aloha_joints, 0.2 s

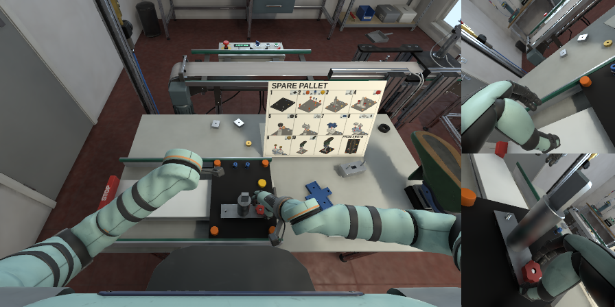R joints 28 49 -76 123 21 -64 80, 295 -96 87, 1 6 -100, 84 53 4, 38, tips 13 14 105, 20 64 105, 5 65 105. L joints 21 23 -44 124 48 -139 122, 372 119 190, 0 0 -100, -94 -35 0, 52, tips 12 -7 104, 17 -72 105, 3 -72 105. Torso joints 378. Base. Head 0 54. Camera 75 -1 718, 57 0 -82, 0 -100 0
[0.364, 0.397, -0.769, 2.164, 0.837, -2.422, 2.125, 0.64, 0.012, -0.007, 0.104, 0.017, -0.072, 0.105, 0.003, -0.072, 0.105, 0.482, 0.854, -1.321, 2.144, 0.365, -1.121, 1.388, 0.47, 0.013, 0.014, 0.105, 0.020, 0.064, 0.105, 0.005, 0.065, 0.105, 0.378, 0.000, 0.000, 0.000, 0.001, 0.948]

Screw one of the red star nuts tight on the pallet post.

[0.362, 0.395, -0.768, 2.167, 0.837, -2.427, 2.126, 0.64, 0.012, -0.007, 0.104, 0.017, -0.072, 0.105, 0.003, -0.072, 0.105, 0.504, 0.874, -1.335, 2.142, 0.377, -1.061, 1.343, 0.46, 0.013, 0.014, 0.105, 0.020, 0.064, 0.105, 0.005, 0.065, 0.105, 0.378, 0.000, 0.000, 0.000, 0.001, 0.948]
